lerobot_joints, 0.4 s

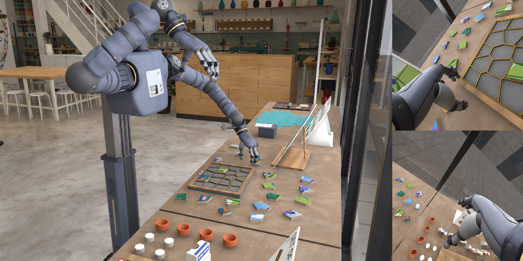R joints 108 69 -65 108 -94 98 -142, 479 -340 557, 0 0 -100, 100 0 0, 96, tips 15 -12 123, 21 106 124, 4 106 125, -13 107 122, -28 104 102. L joints 34 62 -69 102 43 -32 24, 479 269 52, 0 0 -100, -88 47 0, 62, tips 15 -8 125, 24 -85 126, 6 -86 126, -9 -40 66, -21 -39 59. Torso joints 833. Camera 895 -1270 696, -40 87 -29, 91 41 -1
{"right_j1.pos": 108.0, "right_j2.pos": 68.8, "right_j3.pos": -65.5, "right_j4.pos": 108.2, "right_j5.pos": -94.4, "right_j6.pos": 98.5, "right_j7.pos": -142.4, "right_grip.pos": 100, "right_thumb_x.pos": 15.0, "right_thumb_y.pos": -12.0, "right_thumb_z.pos": 123.1, "right_index_x.pos": 21.1, "right_index_y.pos": 105.6, "right_index_z.pos": 124.2, "right_middle_x.pos": 4.0, "right_middle_y.pos": 106.3, "right_middle_z.pos": 125.3, "right_ring_x.pos": -12.5, "right_ring_y.pos": 106.7, "right_ring_z.pos": 121.6, "right_little_x.pos": -28.1, "right_little_y.pos": 104.4, "right_little_z.pos": 102.2, "left_j1.pos": 34.2, "left_j2.pos": 62.1, "left_j3.pos": -68.9, "left_j4.pos": 102.3, "left_j5.pos": 43.3, "left_j6.pos": -32.1, "left_j7.pos": 24.3, "left_grip.pos": 65, "left_thumb_x.pos": 15.1, "left_thumb_y.pos": -8.2, "left_thumb_z.pos": 124.5, "left_index_x.pos": 24.0, "left_index_y.pos": -85.4, "left_index_z.pos": 125.7, "left_middle_x.pos": 6.2, "left_middle_y.pos": -85.5, "left_middle_z.pos": 125.6, "left_ring_x.pos": -9.5, "left_ring_y.pos": -40.4, "left_ring_z.pos": 65.8, "left_little_x.pos": -20.9, "left_little_y.pos": -38.9, "left_little_z.pos": 59.4, "t1.pos": 832.8}

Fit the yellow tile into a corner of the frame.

{"right_j1.pos": 108.0, "right_j2.pos": 68.8, "right_j3.pos": -65.5, "right_j4.pos": 108.1, "right_j5.pos": -94.3, "right_j6.pos": 98.5, "right_j7.pos": -142.4, "right_grip.pos": 100, "right_thumb_x.pos": 14.9, "right_thumb_y.pos": -12.0, "right_thumb_z.pos": 123.1, "right_index_x.pos": 21.1, "right_index_y.pos": 105.6, "right_index_z.pos": 124.3, "right_middle_x.pos": 3.9, "right_middle_y.pos": 106.3, "right_middle_z.pos": 125.3, "right_ring_x.pos": -12.6, "right_ring_y.pos": 106.7, "right_ring_z.pos": 121.6, "right_little_x.pos": -28.2, "right_little_y.pos": 104.3, "right_little_z.pos": 102.2, "left_j1.pos": 31.5, "left_j2.pos": 61.0, "left_j3.pos": -63.1, "left_j4.pos": 95.1, "left_j5.pos": 38.2, "left_j6.pos": -33.8, "left_j7.pos": 36.1, "left_grip.pos": 65, "left_thumb_x.pos": 15.1, "left_thumb_y.pos": -7.8, "left_thumb_z.pos": 124.5, "left_index_x.pos": 23.9, "left_index_y.pos": -85.6, "left_index_z.pos": 125.7, "left_middle_x.pos": 6.1, "left_middle_y.pos": -84.9, "left_middle_z.pos": 125.6, "left_ring_x.pos": -9.5, "left_ring_y.pos": -40.4, "left_ring_z.pos": 65.5, "left_little_x.pos": -21.1, "left_little_y.pos": -39.0, "left_little_z.pos": 59.0, "t1.pos": 832.7}
